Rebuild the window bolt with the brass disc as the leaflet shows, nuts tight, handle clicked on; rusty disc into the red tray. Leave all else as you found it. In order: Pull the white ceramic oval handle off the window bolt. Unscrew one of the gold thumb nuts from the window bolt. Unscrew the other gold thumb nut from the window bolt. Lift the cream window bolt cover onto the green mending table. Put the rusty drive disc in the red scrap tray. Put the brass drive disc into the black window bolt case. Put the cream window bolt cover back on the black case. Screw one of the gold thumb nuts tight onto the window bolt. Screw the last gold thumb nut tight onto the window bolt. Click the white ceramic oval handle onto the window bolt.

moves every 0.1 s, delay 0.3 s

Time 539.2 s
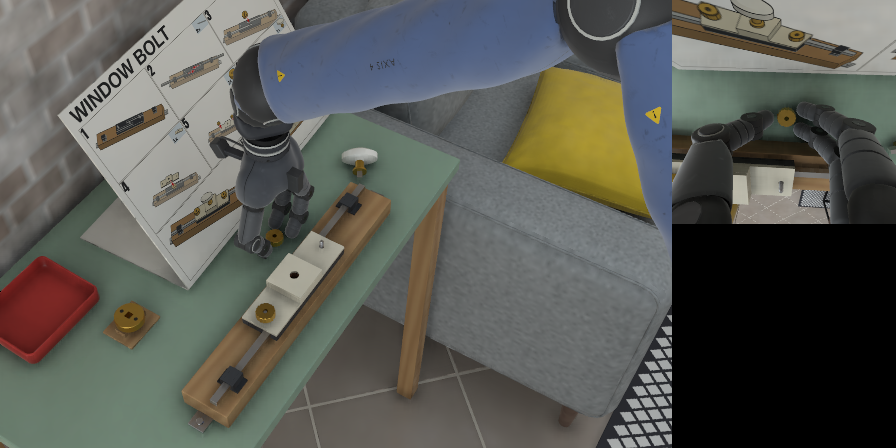C551 R480743445500600500552500585030t500473676i515527678m485526678e558596381

R500481499
R500464498500503500500t500499500
R500456493500518500500t500503500i500498500m500498500
R501462487500536500500t500500501m500499500
R500475485500547500500t500504499i500497499m500497499e518505510
R500487484499552499500t500499500i500500501m500501500e516513515
R500494484499553499500
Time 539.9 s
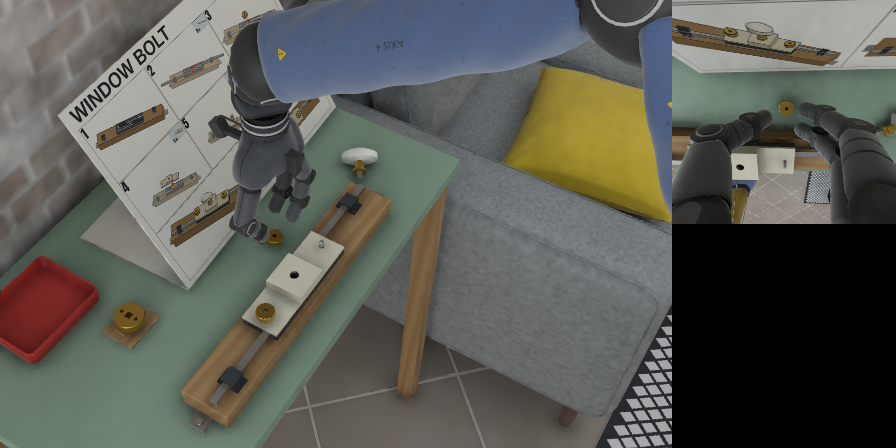C551 R480730443499600500567500575029t500474676i515526678m485525678e564589378

R500496483499552499500i500501501
R501497482500551499500
R501498483500551500500
R500498484500550500500
R500499484499550500500
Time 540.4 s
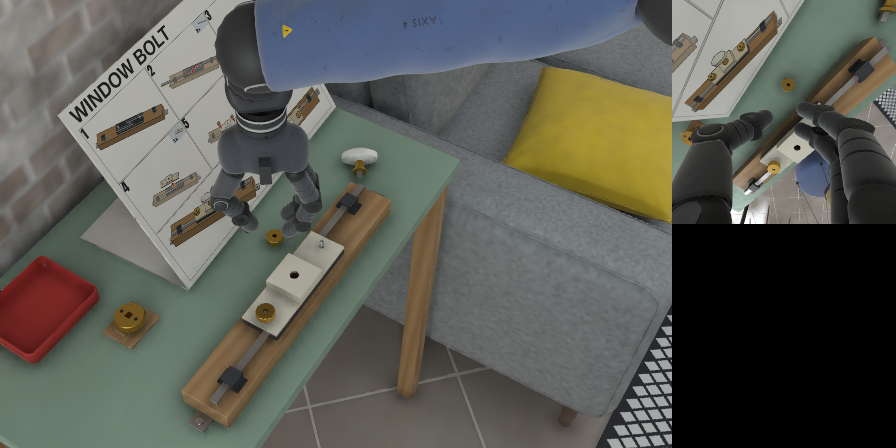C551 R480725435500600500599500490029t500474676i515526679m485525678e574595385

R500499484499549499500
R501499484499549499500
R501499484500548500500
R501499484500547500500
R500498485499547500500
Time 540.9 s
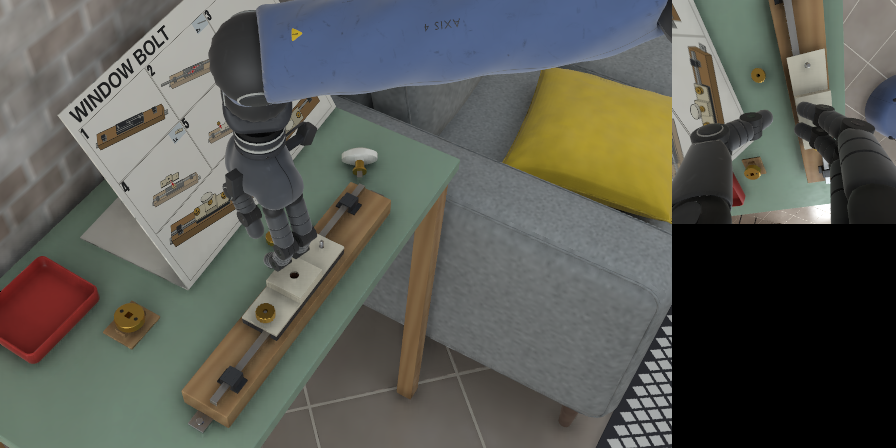C551 R480725427500600500552500415029t500474676i515526679m485526678e581603392

R500498485499546500500e502518509
R501499485500546500500e502517509
R501499485499546499500e501515507
R500499484499547500500
R501499484499547500500
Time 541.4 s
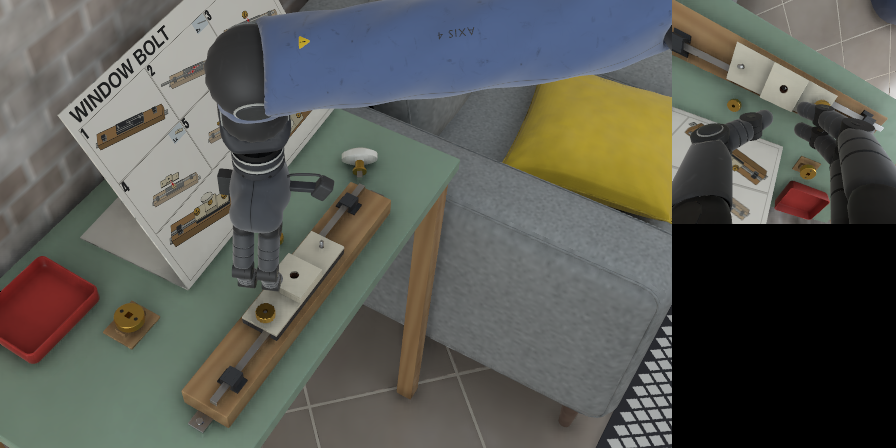C551 R480725419500600500468500405029t500474676i515526679m485526678e585610397

R501498485500547500500
R500498485500546500500
R501499485499546500500
R501499485499545500500
R500499486499540500500e496496498
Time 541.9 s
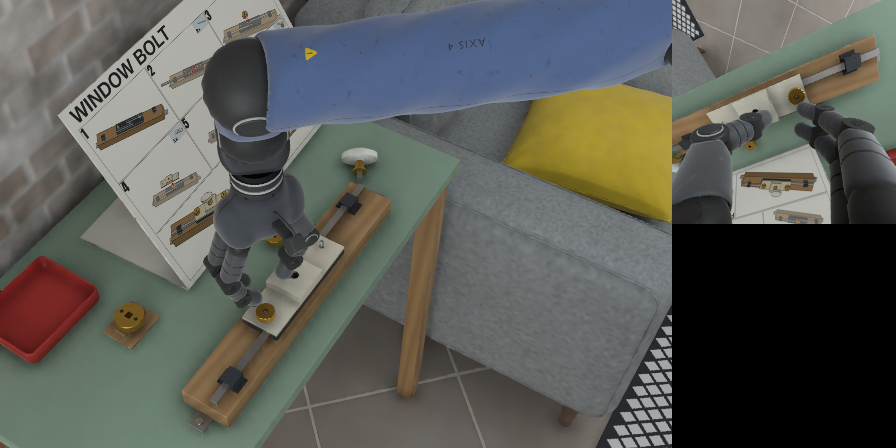C551 R480726412500600501407500462029t500474676i515526679m485526678e586615399

R500499489499533500500e494483492
R500497493500520500500e495485493
Re497496498
hold
hold
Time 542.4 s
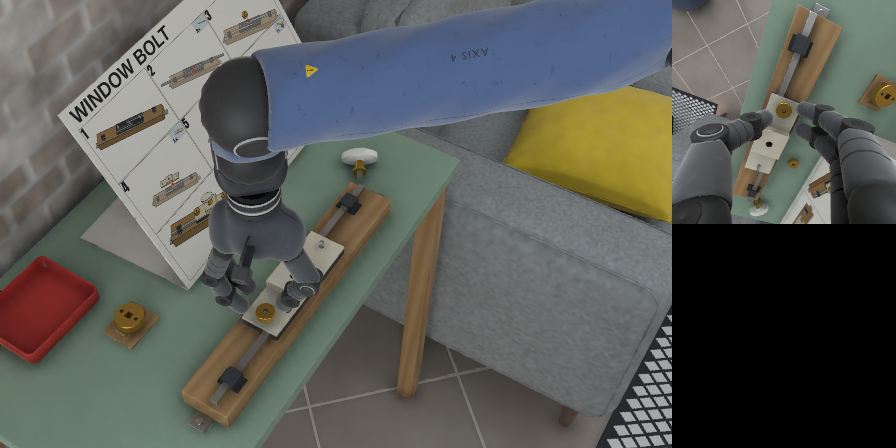C551 R480726406500600500405500532029t500474676i515526679m485526678e586612397

R501506499e496498498
R502513499e494494496
R501513499e494498498
R501509499e496504501
R501504499e498505502
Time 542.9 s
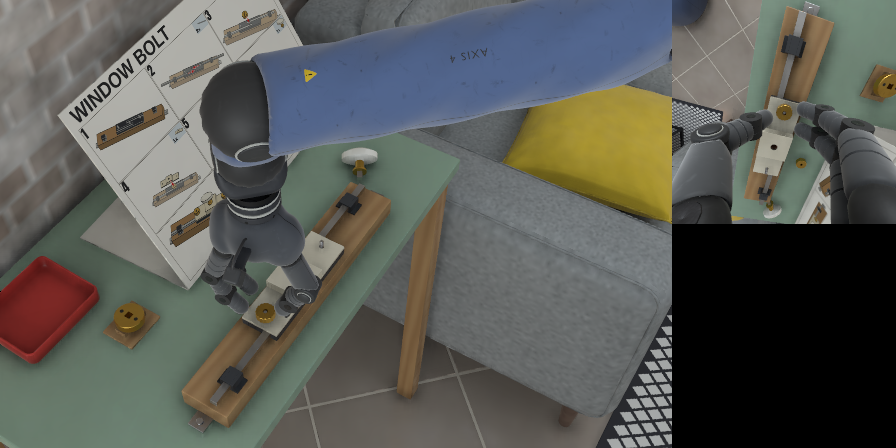C551 R480728405500600500406500534029t500474676i515526679m485526678e585610396

R501500499
hold
Rt500503500i500495499m500497500
Rt500504500i500494499m500490500
Rt500504500
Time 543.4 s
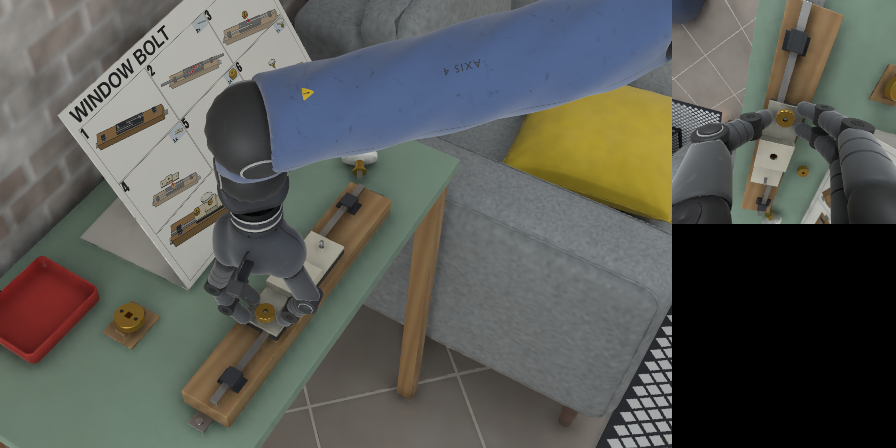C551 R480732406500600500406500534029t500474676i515526678m485526678e584610396

Rt500504500i500495500m500496500
Rt500504500i500496500m500501500
Rt500499500i500501500m500499500
Rt500504498i500498499m500494498
Rt500507497i500495498m500491497
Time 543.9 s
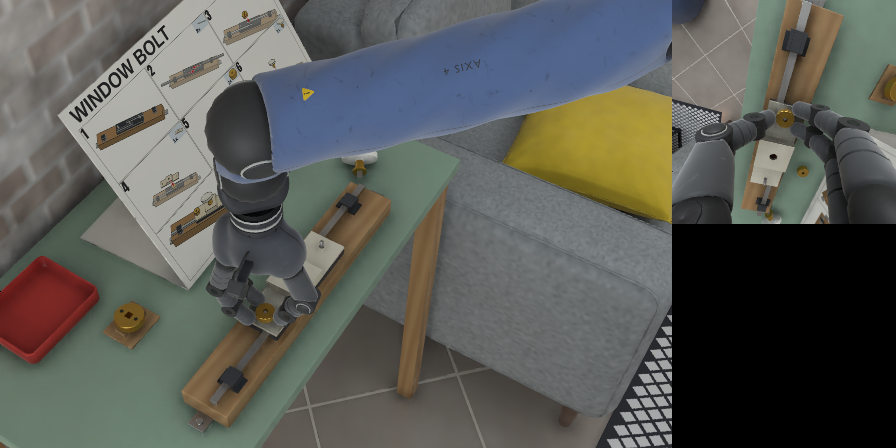C551 R480732405500600500406500534018t500479677i515518678m485519678e584610396

Rt500506498i500496499m500494498
Rt500506498m500494498
Rt500508498i500496499m500493498
Rt500509497i500495498m500491497
Rt500509497
R500498499500497500500t500510496i500494498m500490497
R500498499500479500500t500511496i500493498
R501498499500460500500m500490497
R501497500500451500500t500513495m500489496
R500498500500450500500t500514494i500492497m500487495
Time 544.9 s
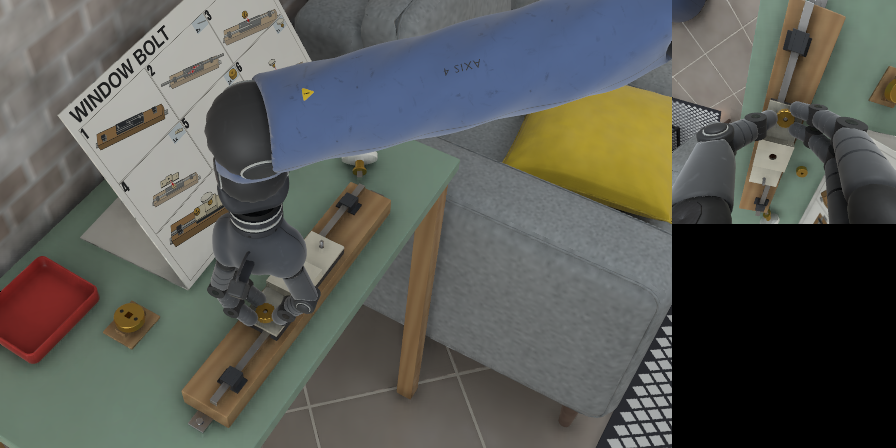C551 R480732406500600500402500522014t500480676i515516677m485517678e584609396

R500498500501450501500t500516494i500491497m500486495
R500498500501449501500
R500498499500449500500
R499498499500449500500
R499498499500449500500
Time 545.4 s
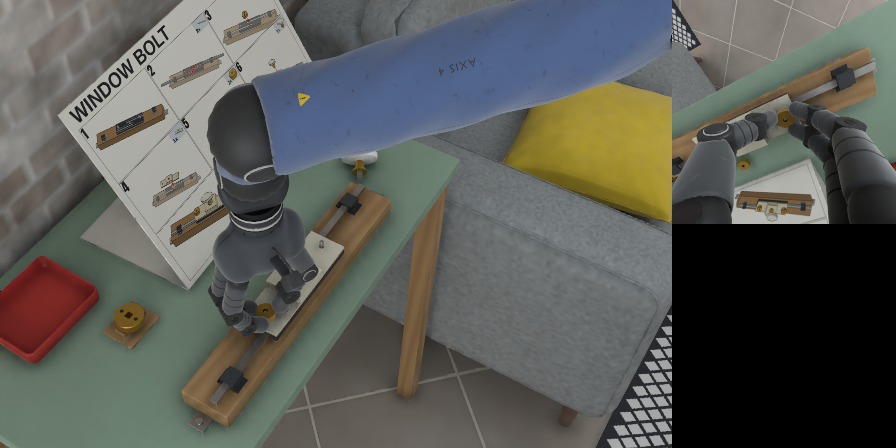C551 R480732406500600500423500436013t500480676i515515677m485517678e581601391

R499498499500449501500
R499498498500447501500
R499498498501447501500
R499498498501447501500
R499498497500447500500e484484483
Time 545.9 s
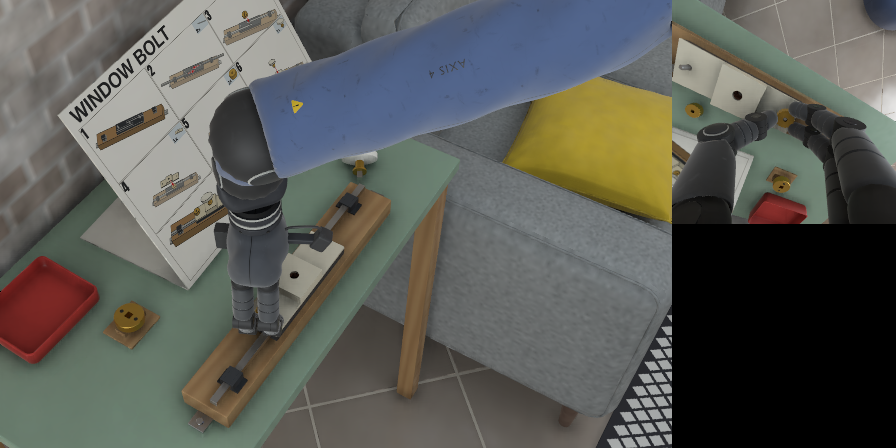C551 R480732406500600500507500400013t500480676i515515677m485516678e577592385

R499498497500446500500
R499498497500446501500
R500498497500447501500
R500498496500447501500
R500499496500447500500
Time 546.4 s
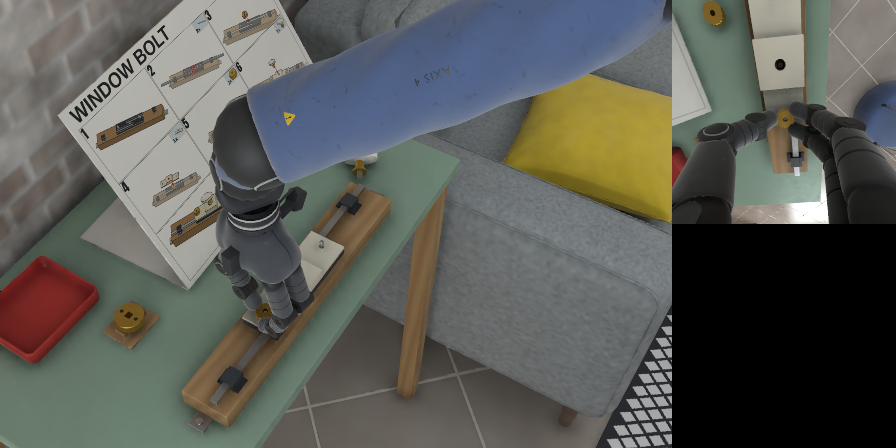C551 R479732406500600500587500451013t500480676i515516677m485516678e570583375

R500499496500447500500
R501499496500448501500e480489480
R502499497500450501500e482491482
R502499497500451501500e488497491
R502499497500451500500e495502500
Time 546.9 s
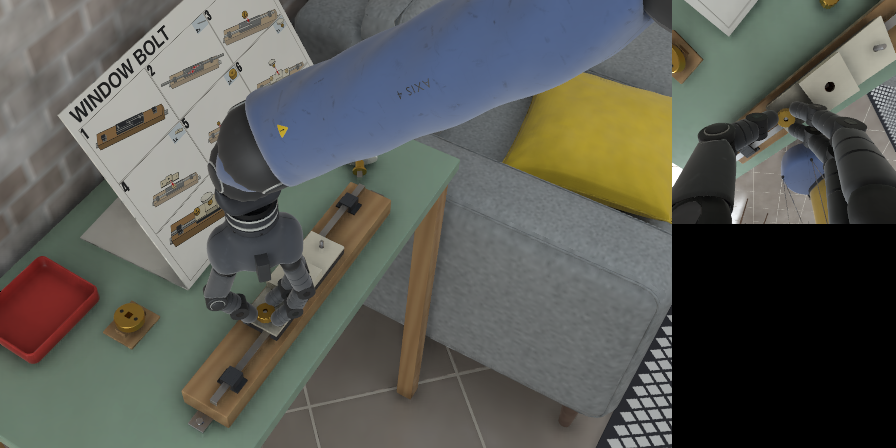C551 R479732406500600500590500544013t500481676i515516677m485517678e561574364

R502499497500451500500t500511495i500492497m500489496e498505504
R502499498500452500500t500504499i500497499m500496499e498505504
R501499498500452500500t500499500i500501500m500501500e498505504
R501499498500466500500t500498500i500502500m500502500e500506507
R501498498500490500500t500497500i500503500m500503500e505509511
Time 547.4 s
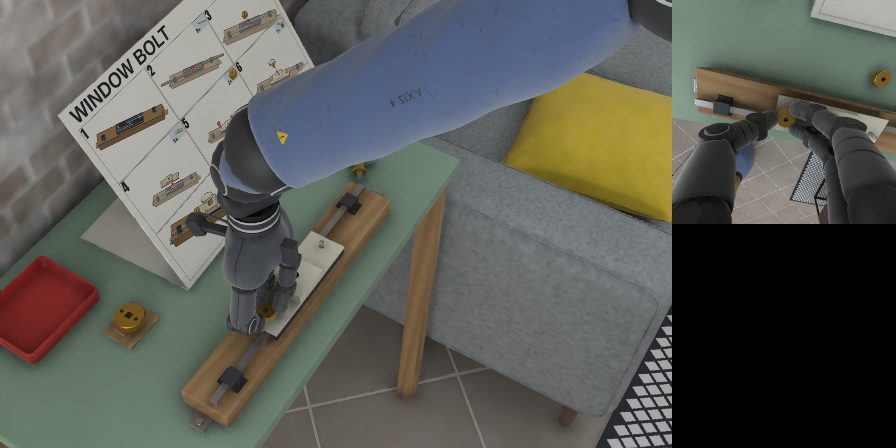C551 R479732406500600500521500598014t500481676i515517677m485517678e559572360

R501497499500513500500t500496500i500504500m500503500e513514520
R500495499500529500500i500505500m500505499
R500493499500538500500t500497500i500505500
R499493499500543500500m500502500
R500494499500549500500i500501500
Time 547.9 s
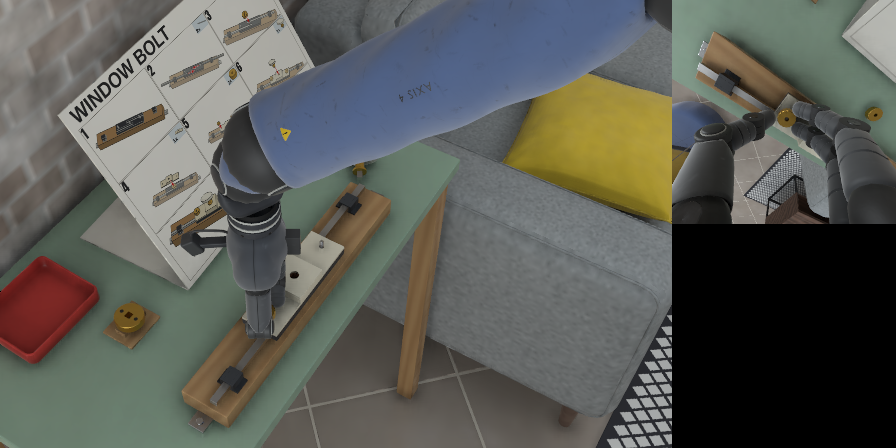C551 R480731405500600500513500599023t500476676i515522678m485522678e564576366

R500496500500553500500
R500497500500553500500
R500498500500552500500
R501498499500552500500
R501499499500552500500
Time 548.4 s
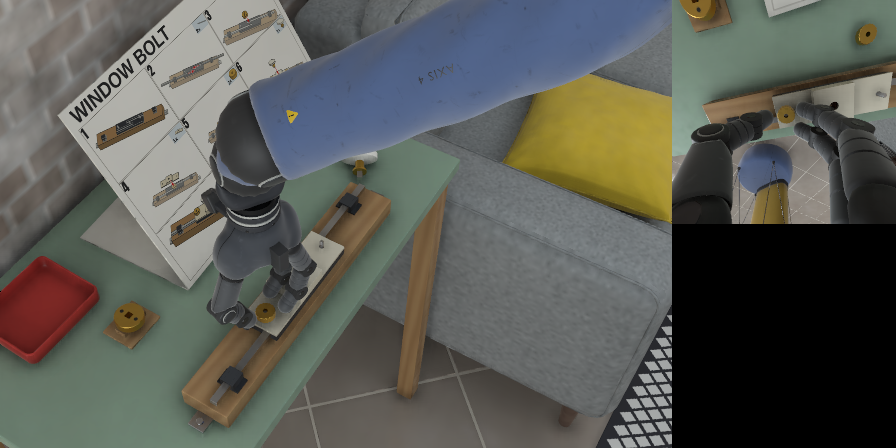C551 R479729406500600500586500552028t500474676i515525678m485525678e572583376

R501498500500552500500
R500498500499552499500
R501498500499552499500
R501499500500552500500
R501499499500551500500
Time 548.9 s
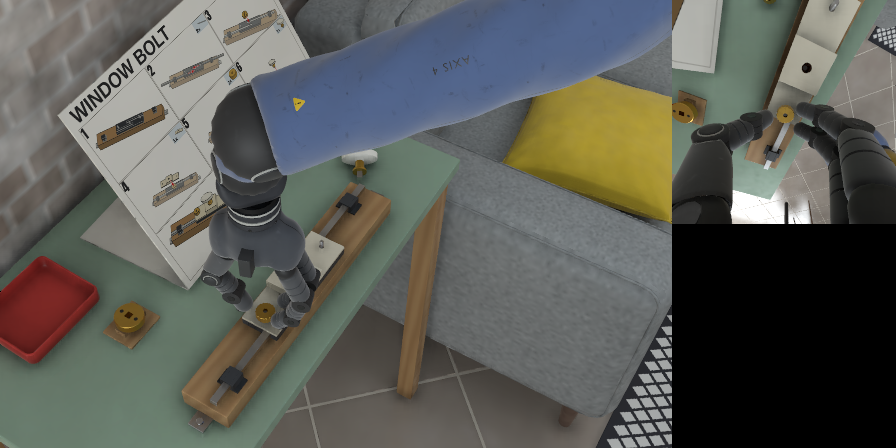C551 R479729406500600500591500459028t500474676i515525678m485525678e578592384

R502498499500548499500e500513509
R502498499500544499500
R500498499500544500500
R501499499500547500500
R502498499500549500500
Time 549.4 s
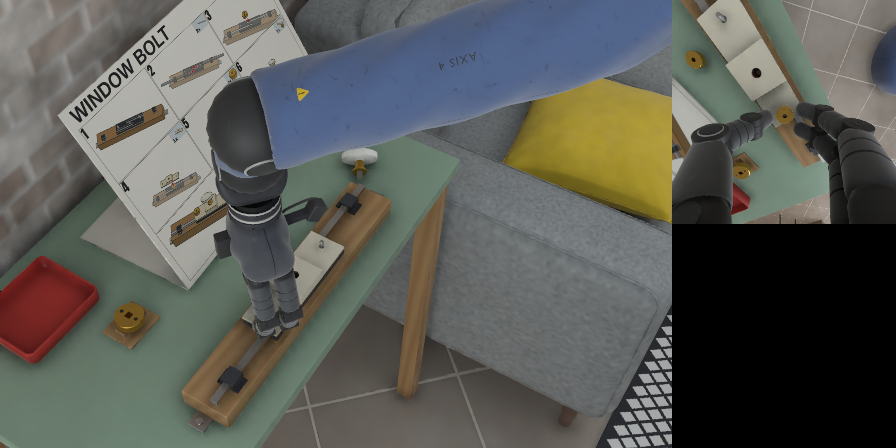C551 R480729406500600500524500403028t500474676i515525678m485525678e581599390

R501498499500549500500
R502499499500549500500
R501498498499550500500
R501498498499550500500
R501498499500550499500
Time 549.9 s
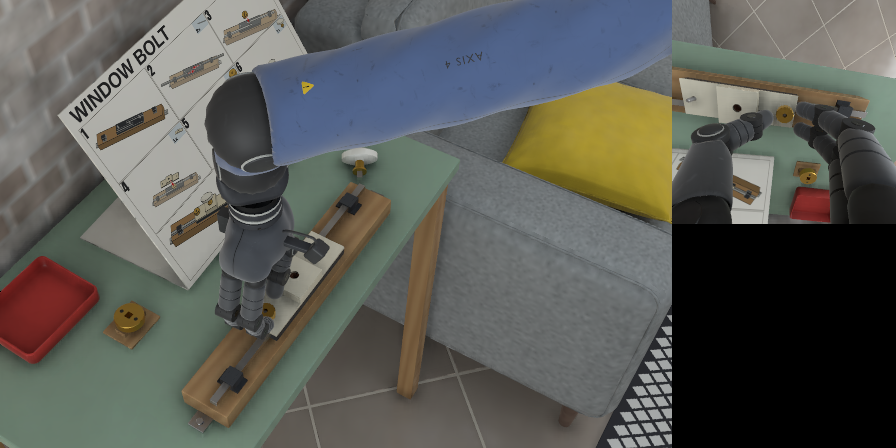C551 R480729406500600500440500420028t500474676i515525678m485525678e584607395

R501498498500550499500
R501498498500550500500
R501500498500550500500
R500501498500549500500
R500503498500549500500t500504500i500496500m500495500
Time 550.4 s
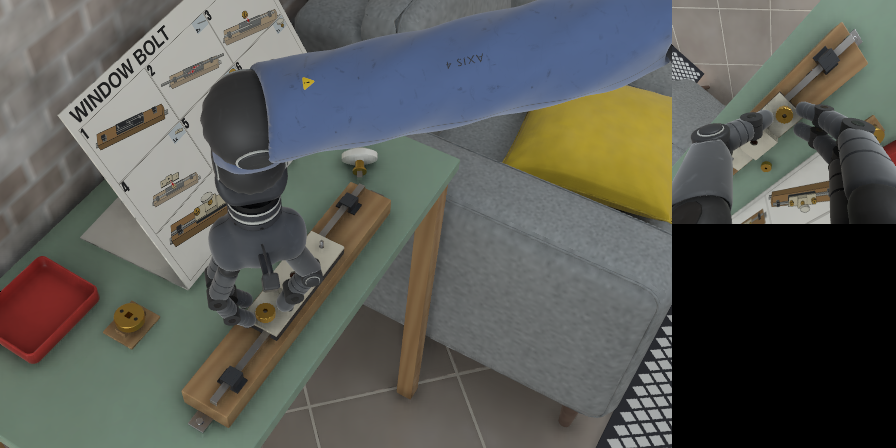C551 R480729406501600500400501500028t500474676i515525678m485525678e586613398

R501503498500549500500e501518507
R501503498500546501500t500504501i500496501m500494500
R501502499500530500500t500504500i500496500m500495499
R500500499500512500500t500505500i500495500m500496500
Rt500505498i500497499m500496499
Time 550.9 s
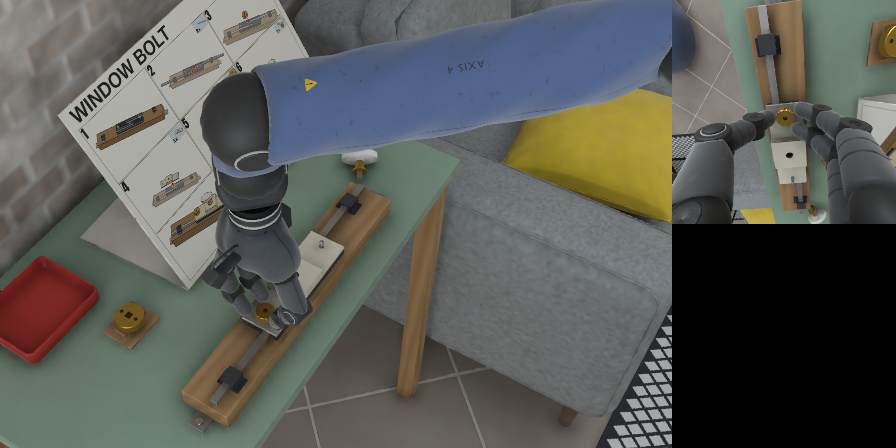C551 R480731405500600500438500578020t500478677i515521678m485520678e586620401

Rt500511495i500493497m500492497
Rt500517492i500489495m500487494
hold
R500497499500498500500
R500497499500482500500t500515494i500491497m500488496e497491496
